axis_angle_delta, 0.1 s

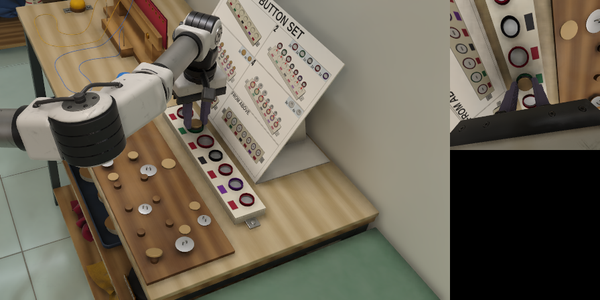R 738 240 42, 1 1 -100, -89 -45 -1, 29. Camera 716 -663 774, 8 74 -67, 100 -2 10

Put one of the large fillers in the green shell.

position: 0.0 0.0 -0.2; rotation: -0.04 -1.00 -0.08 0.1; gripper: 4.4
